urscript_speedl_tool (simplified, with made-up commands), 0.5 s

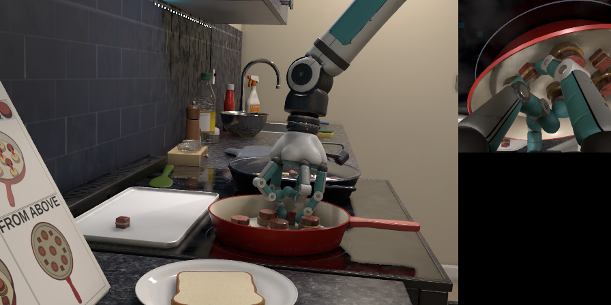R 123 252 979, -11 98 -18, -48 -21 -85, 39, tips 0 28 100, 15 -6 149, 16 22 108, -16 22 108, -14 -3 147. Base. Camera 282, 1 15 99, 100 -4 0

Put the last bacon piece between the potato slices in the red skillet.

speedl(in_tool([-0.001, 0.000, 0.000, 0.00, 0.00, 0.00]), a=5)
rq_move(192)
set_thumb([0.000, 0.000, 0.000])
set_index([0.028, -0.003, 0.010])
set_middle([0.000, 0.000, 0.000])
set_ring([0.000, 0.000, 0.000])
set_little([-0.037, -0.007, 0.010])
set_base([0.000, 0.000, 0.000])
